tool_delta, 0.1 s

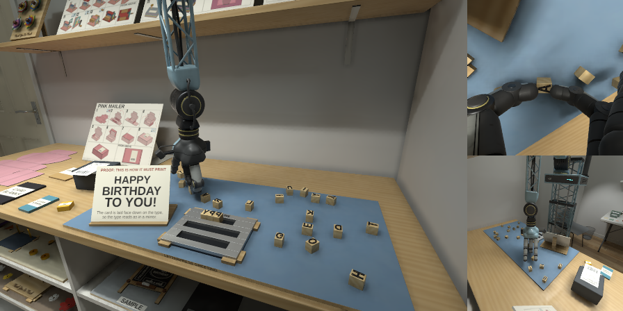R -148 339 713, -6 99 12, -44 -14 89, 17, tips 0 -22 158, 30 117 163, 0 17 160, -30 118 163. Camera 374, -1 31 95, 100 3 0

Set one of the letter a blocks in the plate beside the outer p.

R489499471500501492485t500502500i500498501m500498499r500498501
